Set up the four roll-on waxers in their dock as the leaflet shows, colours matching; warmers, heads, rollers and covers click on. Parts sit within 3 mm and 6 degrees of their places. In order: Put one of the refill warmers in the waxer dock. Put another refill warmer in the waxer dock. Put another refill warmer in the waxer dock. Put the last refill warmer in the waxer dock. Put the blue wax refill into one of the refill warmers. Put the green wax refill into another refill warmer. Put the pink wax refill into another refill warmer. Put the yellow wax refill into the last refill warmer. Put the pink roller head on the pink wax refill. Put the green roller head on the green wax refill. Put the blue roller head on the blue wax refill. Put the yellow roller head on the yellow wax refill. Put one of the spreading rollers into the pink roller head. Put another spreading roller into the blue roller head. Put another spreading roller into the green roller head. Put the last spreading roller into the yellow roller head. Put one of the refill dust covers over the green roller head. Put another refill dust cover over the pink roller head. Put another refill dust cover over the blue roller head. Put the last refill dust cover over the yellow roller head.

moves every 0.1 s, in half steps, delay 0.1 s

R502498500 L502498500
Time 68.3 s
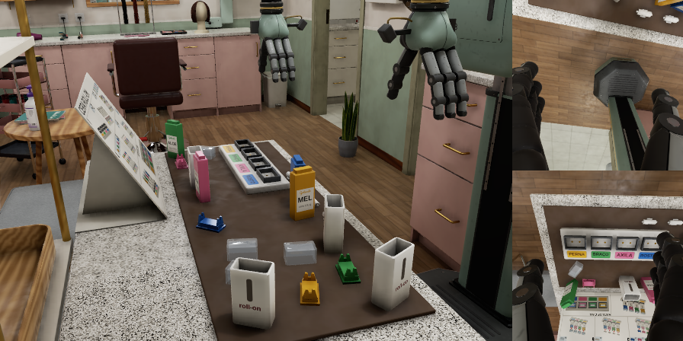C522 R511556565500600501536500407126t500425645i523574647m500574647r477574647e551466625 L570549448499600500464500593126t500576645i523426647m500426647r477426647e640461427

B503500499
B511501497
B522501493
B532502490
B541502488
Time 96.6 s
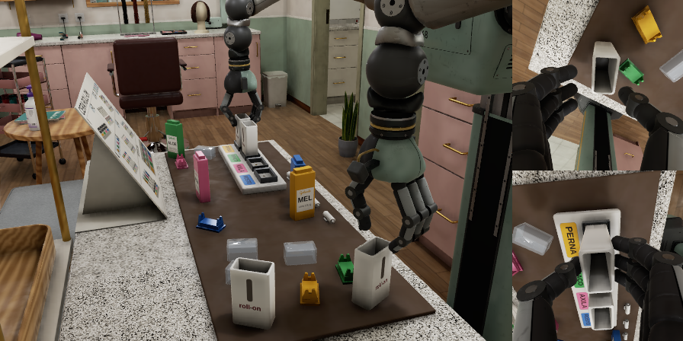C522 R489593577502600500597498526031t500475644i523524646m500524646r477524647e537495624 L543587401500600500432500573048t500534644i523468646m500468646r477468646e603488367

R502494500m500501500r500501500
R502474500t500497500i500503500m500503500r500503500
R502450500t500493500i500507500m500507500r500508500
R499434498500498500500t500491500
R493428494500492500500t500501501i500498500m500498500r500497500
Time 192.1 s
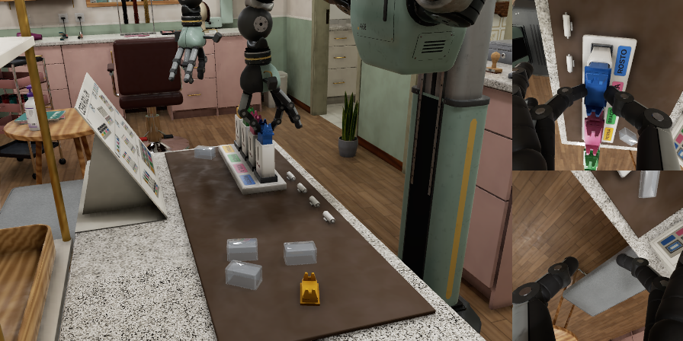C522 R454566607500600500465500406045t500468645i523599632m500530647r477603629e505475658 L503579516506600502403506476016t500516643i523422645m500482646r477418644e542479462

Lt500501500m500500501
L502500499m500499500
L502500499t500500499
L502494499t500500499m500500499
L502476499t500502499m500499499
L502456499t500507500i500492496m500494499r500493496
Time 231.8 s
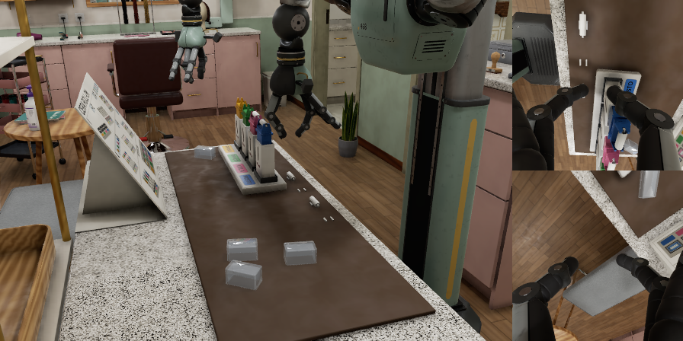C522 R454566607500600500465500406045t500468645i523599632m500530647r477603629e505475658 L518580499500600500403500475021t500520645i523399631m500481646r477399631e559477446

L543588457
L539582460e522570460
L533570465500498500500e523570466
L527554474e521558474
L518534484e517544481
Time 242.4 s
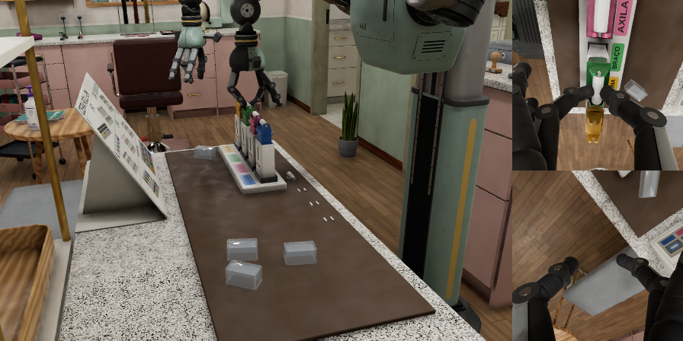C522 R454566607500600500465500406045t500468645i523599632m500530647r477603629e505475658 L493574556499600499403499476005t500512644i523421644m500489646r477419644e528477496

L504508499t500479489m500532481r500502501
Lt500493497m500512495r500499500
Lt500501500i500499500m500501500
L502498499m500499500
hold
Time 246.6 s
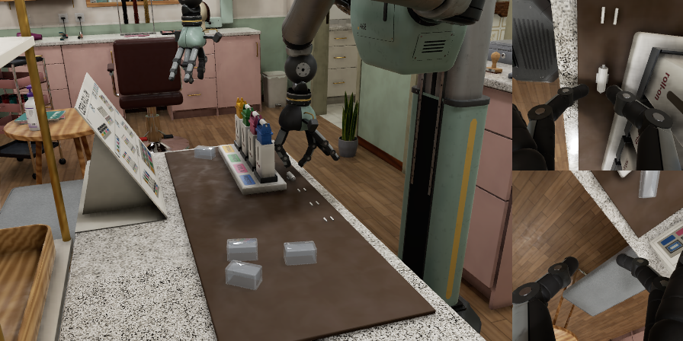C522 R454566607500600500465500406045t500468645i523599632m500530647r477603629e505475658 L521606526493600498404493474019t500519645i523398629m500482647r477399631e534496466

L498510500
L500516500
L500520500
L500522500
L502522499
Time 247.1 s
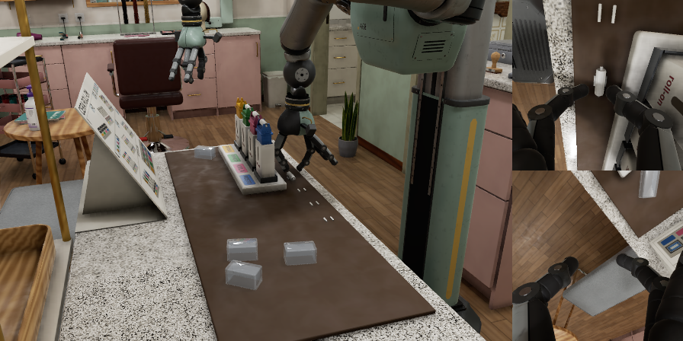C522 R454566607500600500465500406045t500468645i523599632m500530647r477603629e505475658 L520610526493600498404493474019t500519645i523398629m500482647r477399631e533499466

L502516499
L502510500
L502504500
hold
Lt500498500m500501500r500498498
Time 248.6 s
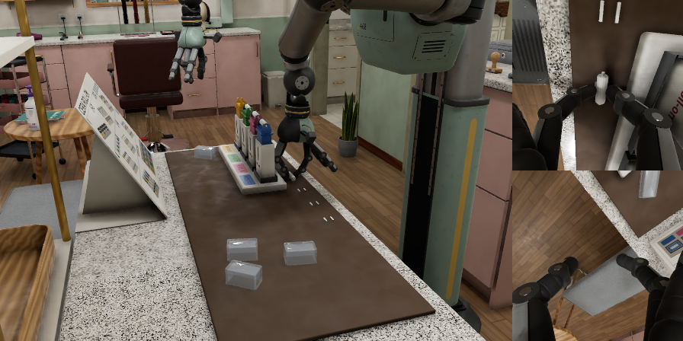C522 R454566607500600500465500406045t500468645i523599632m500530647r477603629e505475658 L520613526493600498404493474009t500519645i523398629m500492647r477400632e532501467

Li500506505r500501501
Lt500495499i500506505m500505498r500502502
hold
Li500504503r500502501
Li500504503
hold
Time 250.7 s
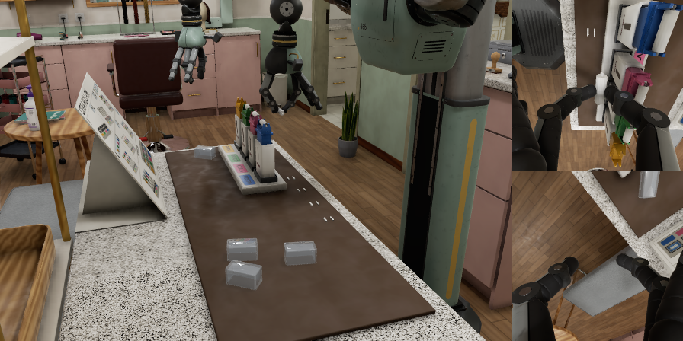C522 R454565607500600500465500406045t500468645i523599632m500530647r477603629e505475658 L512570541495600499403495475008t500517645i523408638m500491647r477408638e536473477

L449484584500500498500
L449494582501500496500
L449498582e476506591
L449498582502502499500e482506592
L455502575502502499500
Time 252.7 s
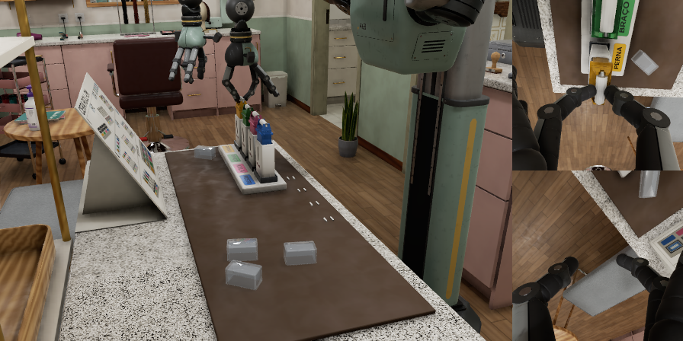C522 R454566607500600500465500406045t500468645i523599632m500530647r477603629e505475658 L489574576499600499403499475008t500517645i523408638m500491647r477408638e526479516

L502506499
hold
L502500499
hold
hold
L503502497t500494498m500510496
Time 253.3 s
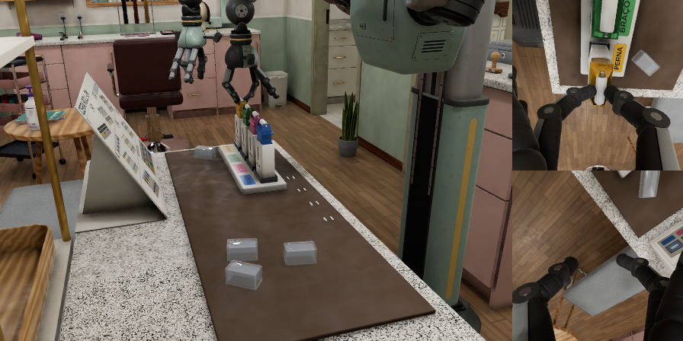C522 R454566607500600500465500406045t500468645i523599632m500530647r477603629e505475658 L489575576499600499403499475008t500517645i523408638m500491647r477408638e526480516

L503506497t500485494i500501500m500522489r500501500
L502508499t500476488i500504502m500535477r500502501
L502512499t500471484i500507504m500540470r500505503
L502516499r500507504
L503516497i500506503r500507504
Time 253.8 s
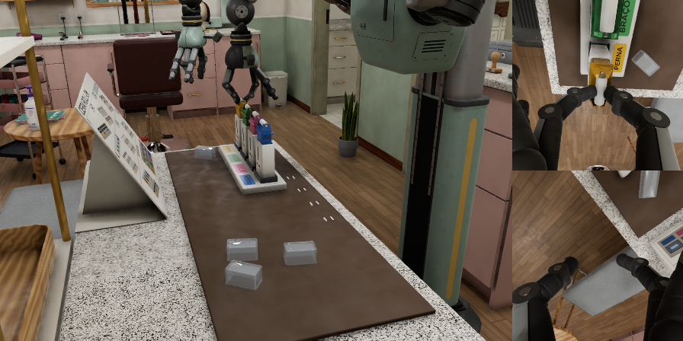C522 R454565607500600500465500406045t500468645i523599632m500530647r477603629e505475658 L488575576498600500403498475005t500515644i523413640m500493646r477411639e525480516

L503516497i500506503m500540471r500507504
Li500506503r500506503
L504506499
L505498497
L503492497
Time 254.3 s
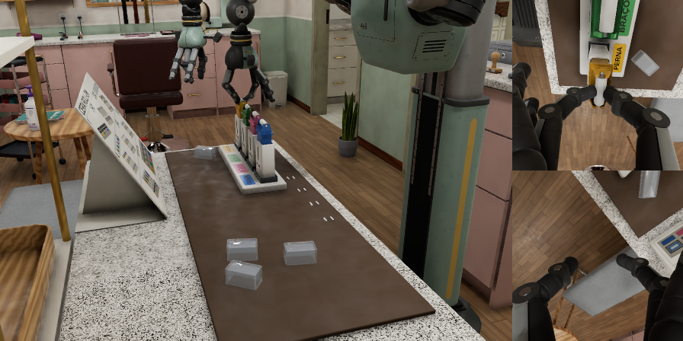C522 R454566607500600500465500406045t500468645i523599632m500530647r477603629e505475658 L488575576498600500403498475005t500515644i523420644m500493646r477420644e525480516

L502488499i500502501r500502501
L502488499
hold
hold
hold
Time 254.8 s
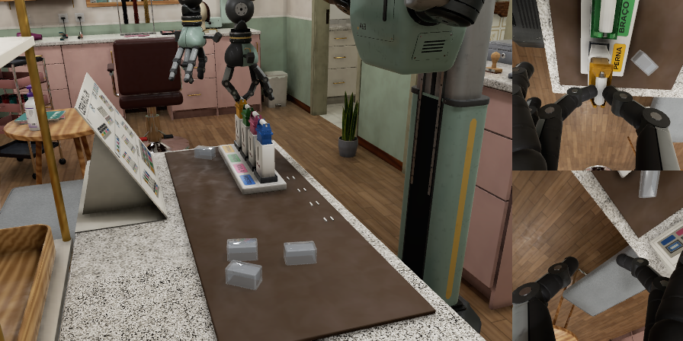C522 R454565607500600500465500406045t500468645i523599632m500530647r477603629e505474658 L489574576499600499403499475004t500515644i523422645m500493646r477422645e526479515

L502504499
L504508499t500479489m500531480
Lt500492497m500512495
L502500499t500501500m500500501
Lm500499500
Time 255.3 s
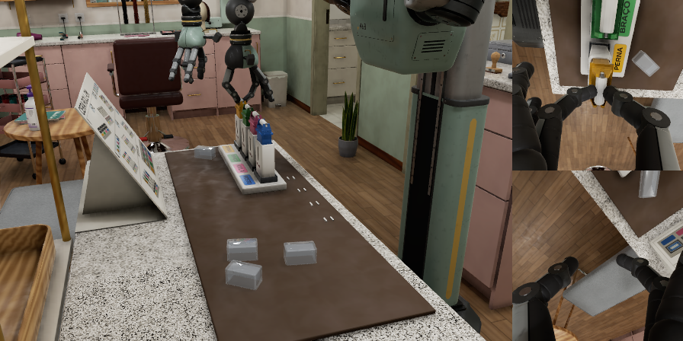C522 R454566607500600500465500406045t500468645i523599632m500530647r477603629e505474658 L489575576499600500403499475008t500517644i523422645m500491647r477422645e526480516

hold
Lt500500499m500500499
Lt500502499m500498499
Lt500507500i500492496m500491500r500492496
Lt500511501i500484491m500486500r500485491
Lt500507501i500483490m500490501r500484490
Lt500503501i500484489r500485490
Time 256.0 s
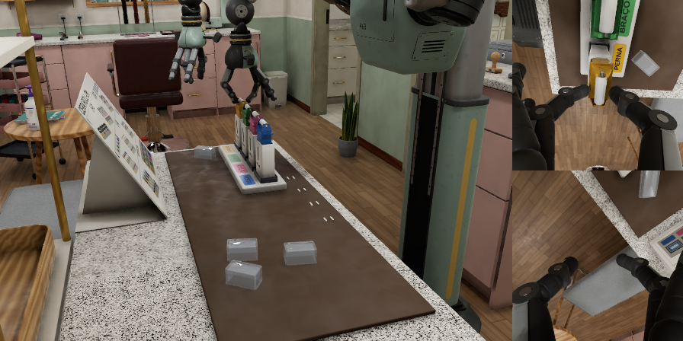C522 R454566607500600500465500406045t500468645i523599632m500530647r477603629e505475658 L489575576499600499403499475028t500525645i523409638m500479646r477410638e526480516

Lt500499500m500499500r500488492
Lt500498500i500493494r500492494
Lt500498500i500496497
Lr500498498
L502496499i500499499
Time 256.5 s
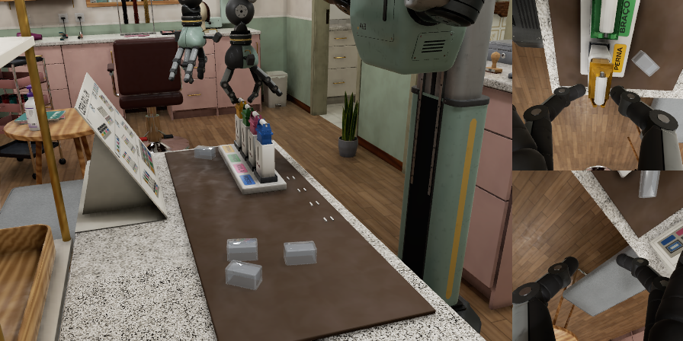C522 R454566607500600500465500406045t500468645i523599632m500530647r477603629e505475658 L489575576499600499403499475028t500524645i523398629m500478646r477398630e526480516

L503492497
L502476490500498500500
L503464480500494500500t500502500m500498500
L503470455500488500500t500506500m500494500
L502486431500482500500t500508500m500492500e505486444
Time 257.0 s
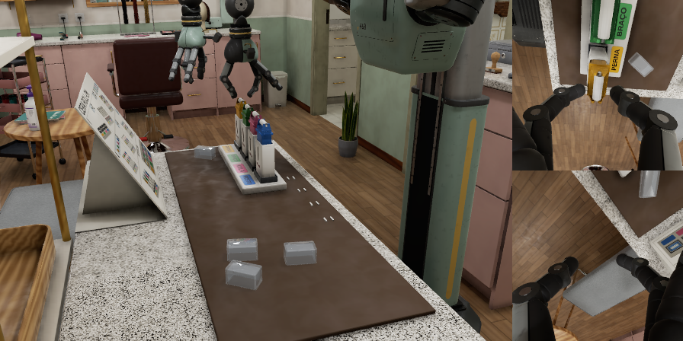C522 R454566607500600500465500406045t500468645i523599632m500530647r477603629e505474658 L489569571499600499404499471031t500525645i523398629m500476646r477397629e527477511

L502494408500476500500t500507500m500493500e515474432
L503496396500472500500e517478422
L502498389500470498500e517492414
L502500391500472498500
L502500389500470500500
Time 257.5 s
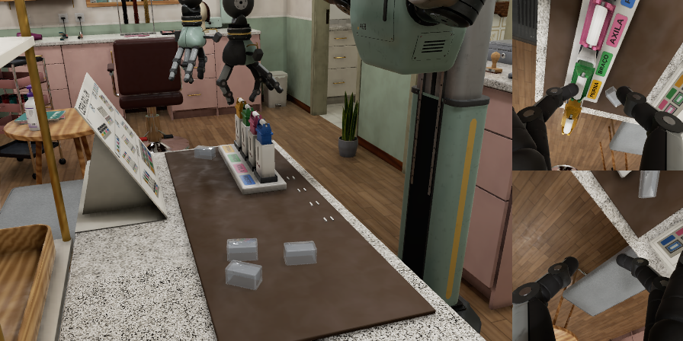C522 R454566607500600500465500406045t500468645i523599632m500530647r477603629e505475658 L489569544499600500415499448045t500532645i523398629m500470646r477397629e532473488

L504498392500470500500
L502498389498470500500
L502498389498470500500
L502500391500472500500e535504434
L502502391500472500500e537502441
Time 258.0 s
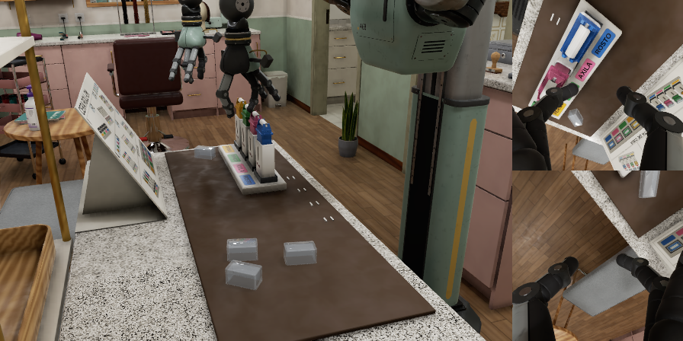C522 R454566607500600500465500406045t500468645i523599632m500530647r477603629e505475658 L489569514500600499432499426045t500532645i523398629m500470646r477397629e541474466

L502502391500470500500
L501504393500470500500
L502504400498472500500
L502508406498474500500
L501524410500476500500
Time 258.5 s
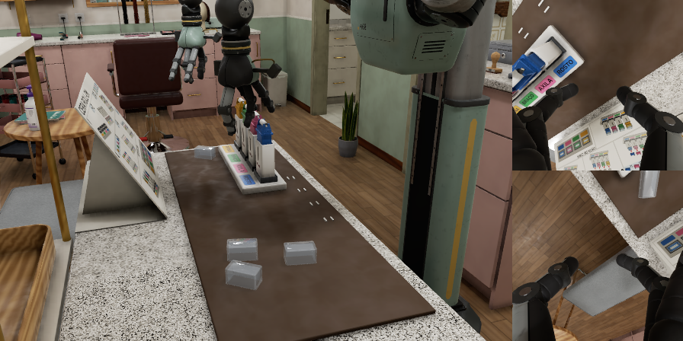C522 R454566607500600500465500406045t500468645i523599632m500530647r477603629e505475658 L490571486500600500455500411045t500532645i523398629m500470646r477397629e551478452

L500542414500478500500
L501554412500476500500e512530474
L501556410500476502500e513538472
L502556408498476501500e513546472
L503556410498474500500e509542480
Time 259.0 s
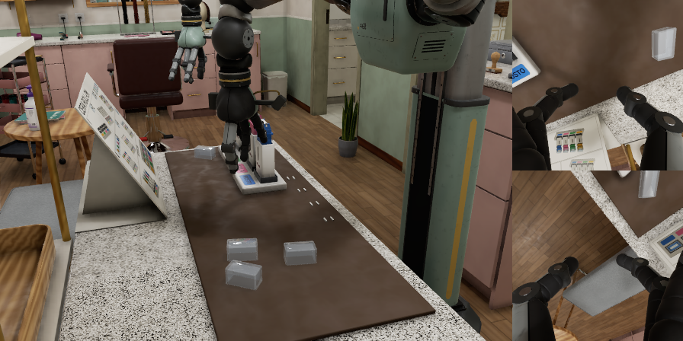C522 R454566607500600500465500406045t500468645i523599632m500530647r477603629e505474658 L490583464500600500473500404045t500532645i523398629m500470646r477397629e556485445

L501556410500474500500
L501554412500476502500
L502552416500478502500
L501544426500480502500
L503534445498484501500
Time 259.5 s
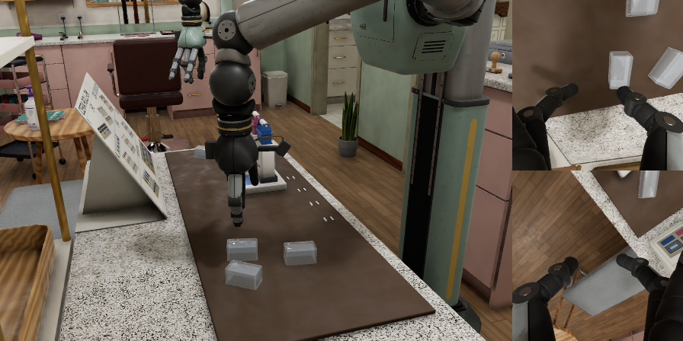C522 R454565607500600500465500406045t500468645i523599632m500530647r477603629e505475658 L490598440500600501496501400045t500532645i523398629m500470646r477397629e558496440

L503522464498490501500e497530497
L502508482
L503502495500498500500
hold
hold
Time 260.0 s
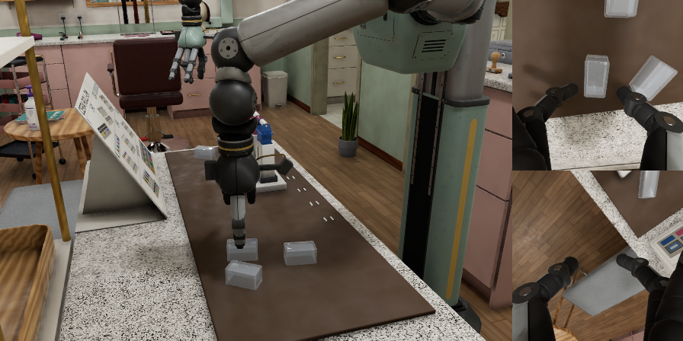C522 R454566607500600500465500406045t500468645i523599632m500530647r477603629e505474658 L491603433500600500503500400045t500532645i523398629m500470646r477397629e558501439

hold
hold
L500496502
L499496504
L501498504
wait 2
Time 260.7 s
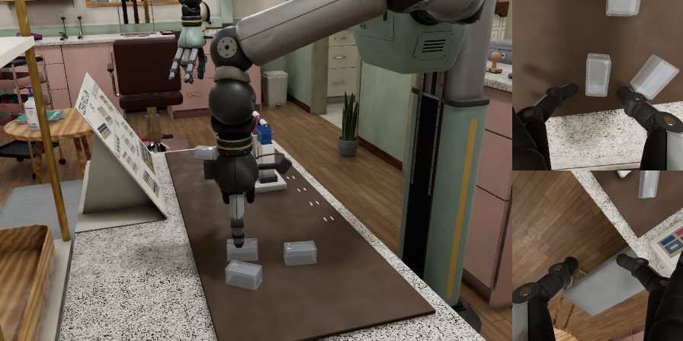C522 R454566607500600500465500406045t500468645i523599632m500530647r477603629e505474658 L490603433500600500503500400045t500532645i523398629m500470646r477397629e558501439

hold
L504498501
L506500501
L508504502
L508510502
L506516501
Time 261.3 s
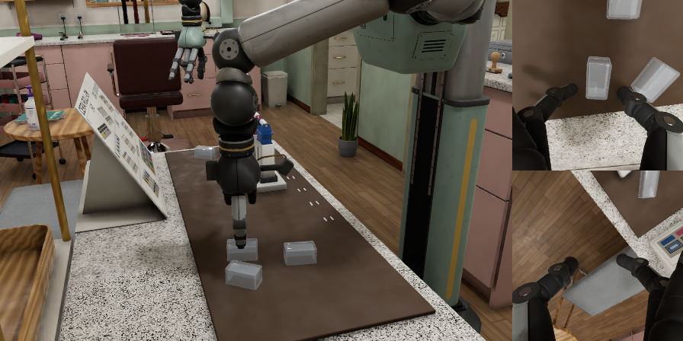C522 R454565607500600500465500406045t500468645i523599632m500530647r477603629e505474658 L491604433500600500503500400045t500532645i523398629m500470646r477397629e559502438

L504522501
L502522500
L501522502t500498500m500501500
L501516502t500495500m500505500
L502508500t500491500m500508500
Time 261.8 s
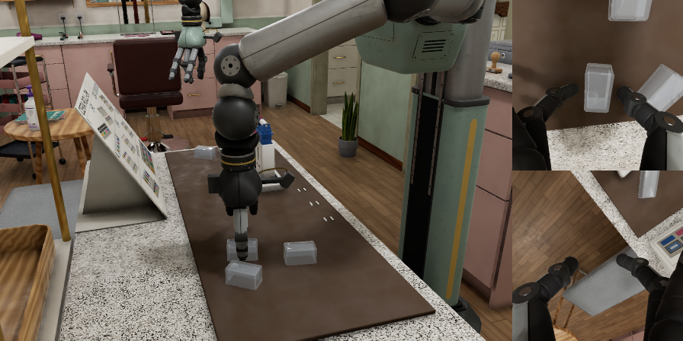C522 R454566607500600500465500406045t500468645i523599632m500530647r477603629e505474658 L491610433500600500503500400044t500531645i523398629m500470646r477397629e558505439

Lt500489500m500511500
L504500501t500489500m500511500
Lt500493498i500502502m500511497r500502502
Lt500483493i500504504m500526488r500505504
Lt500473487i500506505m500540477r500506505
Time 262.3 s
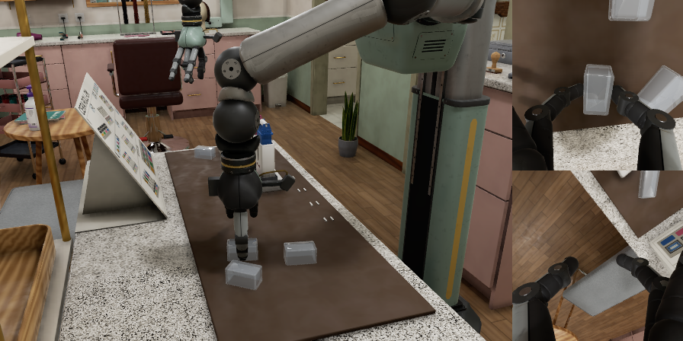C522 R454565607500600500465500406045t500468645i523599632m500530647r477603629e505474658 L491611433500600500503500400026t500523645i523399630m500479646r477399631e558505439

Lt500472486i500506505m500541476r500506505
L501494504500502502500t500470486i500506505m500542476r500506505
L503476515500506502500t500471486i500506505r500507505
L503456532500510500500i500507505m500542475r500507505
L501440554500516500500r500507504
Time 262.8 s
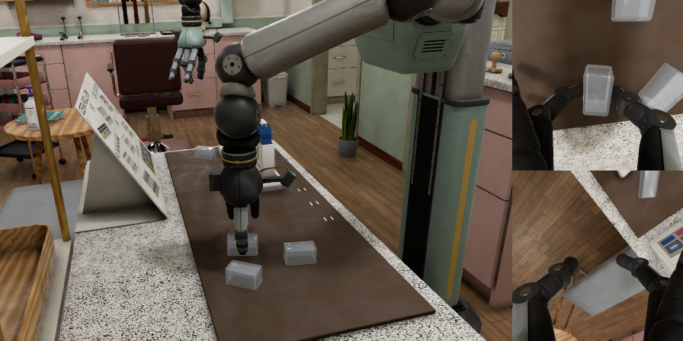C522 R454565607500600500465500406045t500468645i523599632m500530647r477603629e505474658 L491606436500600500499500400024t500521644i523408638m500479646r477409638e559503438

L502430575500522500500r500507504
L504428583500526498500i500504502r500507504e493456513
L504430585500526498500i500504502r500507504e487456518
L504430585500526498500i500504502r500506503e487460519
L503430587500528500500i500505502e484460523
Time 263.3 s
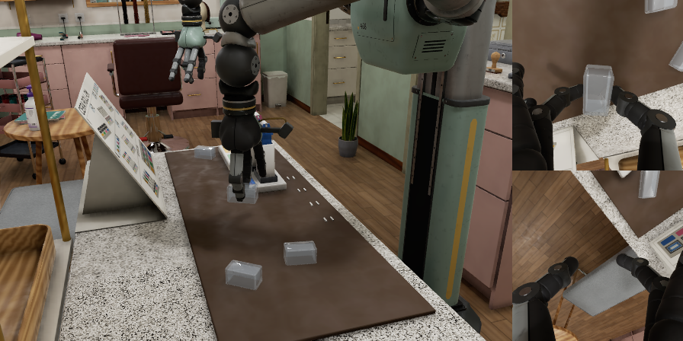C522 R454566607500600500465500406045t500468645i523599632m500530647r477603629e505474658 L492590456500600500478500402024t500521644i523414642m500479646r477418643e559494439

L504432585500526500500e481460526
L504434585502526499500i500505502r500502501e479446536
L504440585502528499500i500504502e478448540
L504452583500526498500e474464539
L504464594500528500500e467476541
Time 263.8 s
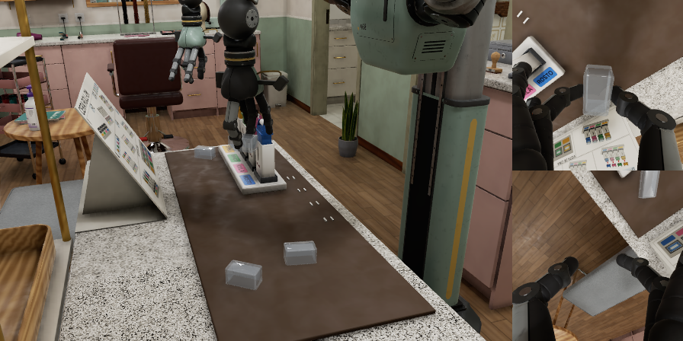C522 R454566607500600500465500406045t500468645i523599632m500530647r477603629e505475658 L492571482500600500452500412024t500521644i523421645m500479646r477422645e554479449

L504474602500532500500e465468551
L505480606500534498500e464462561
L507482607500534498500e464470563
L507488607502534500500e462482563
L506494609502534500500
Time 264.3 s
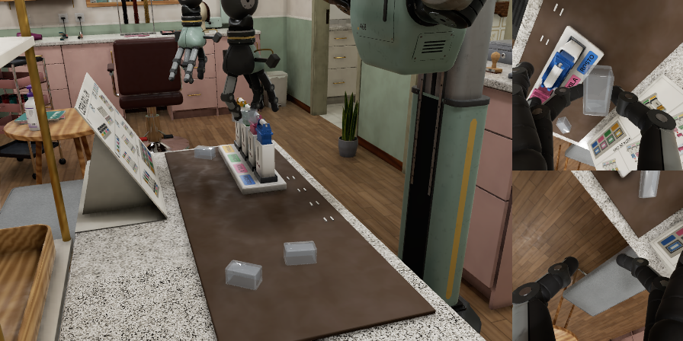C522 R454566607500600500465500406045t500468645i523599632m500530647r477603629e505475658 L492566510500600499427500432024t500521644i523422645m500479646r477422645e545471464

L505496608502534500500
L505498608500534500500
L505500608500534500500
L505500606502534500500e470496581
L507500598502532500500
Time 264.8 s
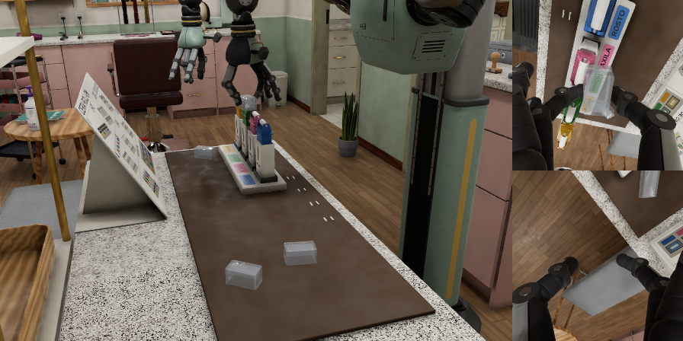C522 R454566607500600500465500406045t500468645i523599632m500530647r477603629e505475658 L492566537500600499410500456024t500521644i523422645m500479646r477422645e536470480

L505502588502528500500
L505504565502522500500
L504504544500516500500
L503502521
hold
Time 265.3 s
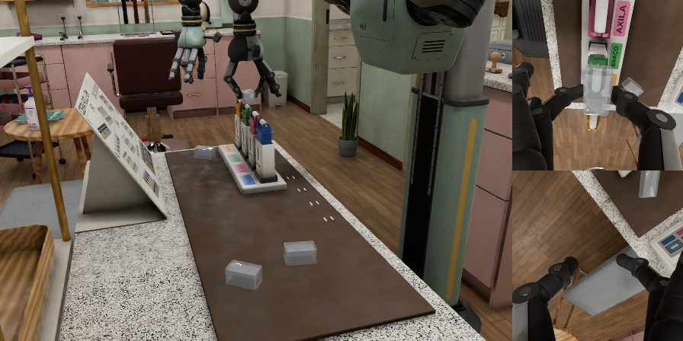C522 R454566607500600500465500406045t500468645i523599632m500530647r477603629e505475658 L493567556500600499403500476024t500521644i523422645m500479646r477422645e531470497

hold
L503498497502500500500
hold
hold
L503504497
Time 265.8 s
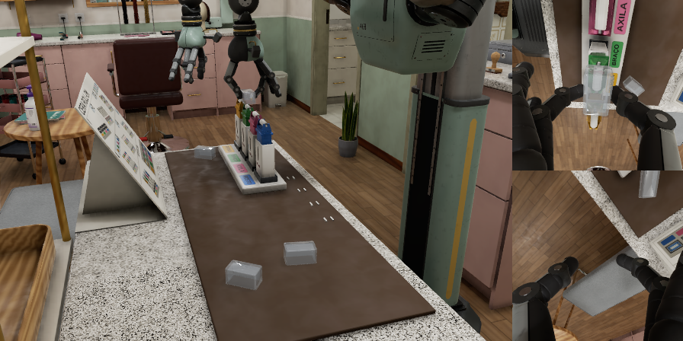C522 R454566607500600500465500406045t500468645i523599632m500530647r477603629e505475658 L493567556500600500403500476024t500521644i523422645m500479646r477422645e531470497

L503510495501500502500
L503514495
L503512497
L502512499
L502514499
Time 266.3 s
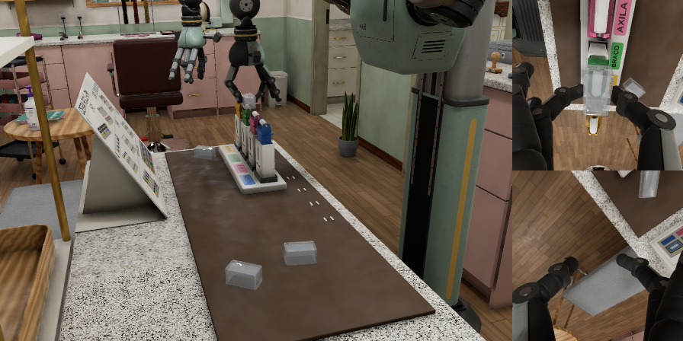C522 R454566607500600500465500406045t500468645i523599632m500530647r477603629e505475658 L493570556499600500403500476024t500521644i523422645m500479646r477422645e531471496

L502518499
L502522499
L502522499
L502520499
L502518499
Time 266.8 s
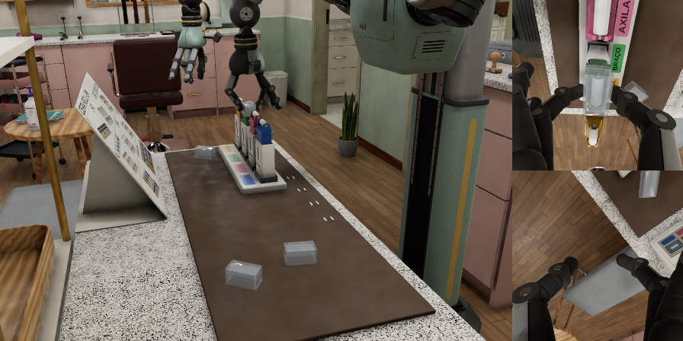C522 R454566607500600500465500406045t500468645i523599632m500530647r477603629e505475658 L492576556499600501403499476024t500521644i523422645m500479646r477422645e529475497

L504524499
L502522499
hold
L502510499
L504498499
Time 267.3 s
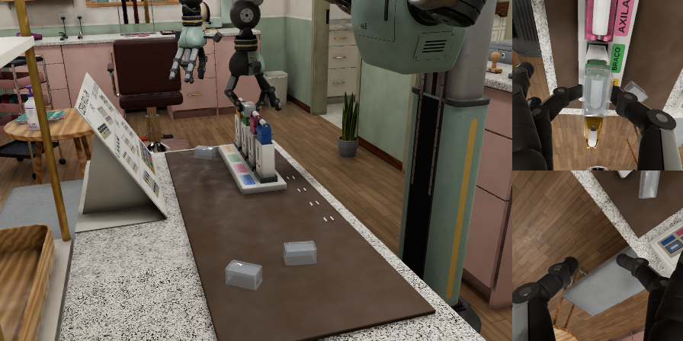C522 R454566607500600500465500406045t500468645i523599632m500530647r477603629e505475658 L492576556499600501403499475024t500520643i523422645m500479645r477422645e529475497

L504492499
L504488499
L504488499
hold
hold
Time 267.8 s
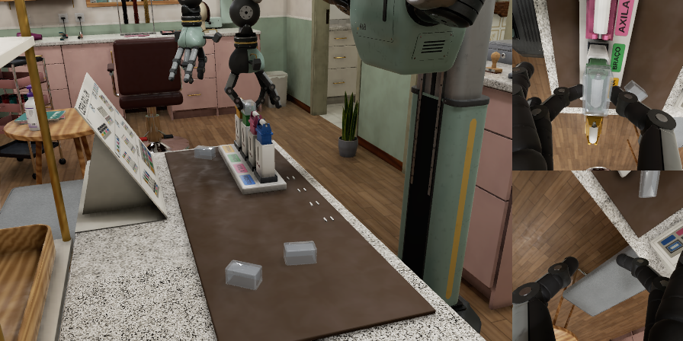C522 R454566607500600500465500406045t500468645i523599632m500530647r477603629e505475658 L493575556499600500403500476024t500521644i523422645m500479645r477422645e529474496

hold
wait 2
L503496497
L503496495
hold
hold
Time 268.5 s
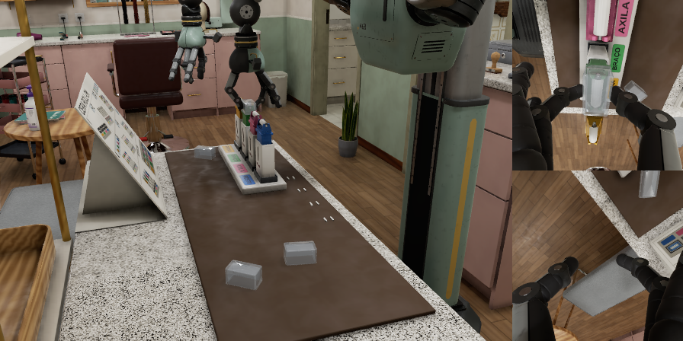C522 R454566607500600500465500406045t500468645i523599632m500530647r477603629e505475658 L493574555499600500403499476024t500521644i523422645m500479645r477422645e529474496

hold
R506516483 L502504499
R509534463 L502510499t500478491m500534484e499502506
R511554445 L502508499t500492498m500512497
R514564435 Lt500501500m500501500
R517570430 Lm500499500
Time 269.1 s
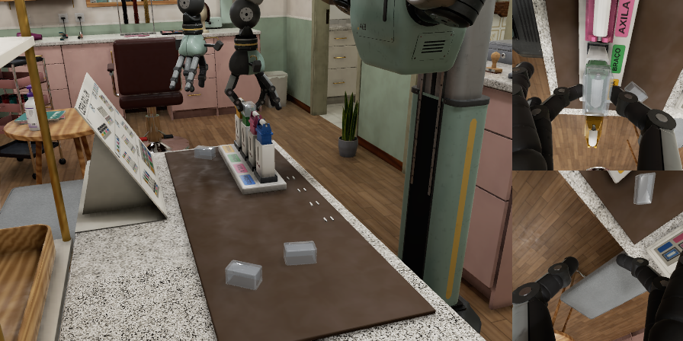C522 R455573600500600500465500406045t500468645i523599632m500530647r477603629e501478654 L493576555499600500403499476025t500521644i523422645m500478646r477422645e529474497

R518574428
R515572430e471536440 L502498499t500500499
R516572428 L502494499t500502500m500498500
R516564436 L503474497t500508500i500492496m500494500r500492496
R516558442 L505456497t500510500i500484491m500492500r500486492
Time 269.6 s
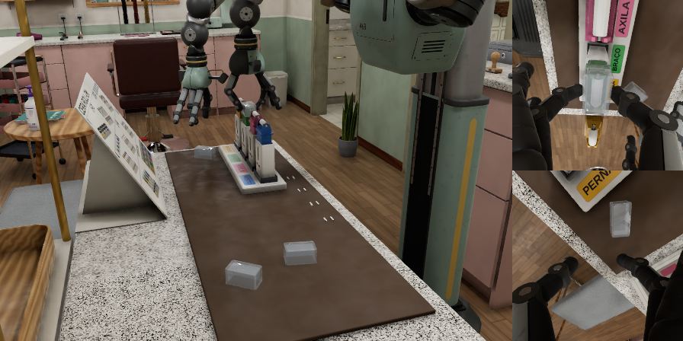C522 R459595580500600500465500406045t500468645i523599632m500530647r477603629e493490636 L493575555499600500403500476031t500524644i523422645m500475646r477422645e530473496

R510542457 L505458487500496500500t500507500i500481488m500495500r500483489
R507528471 L508472469500490500500i500485490r500487491
R506514485 L513486437500480500500i500490492r500489492
L518496410500472500500t500501501i500494495
L521500396500468500500r500494496
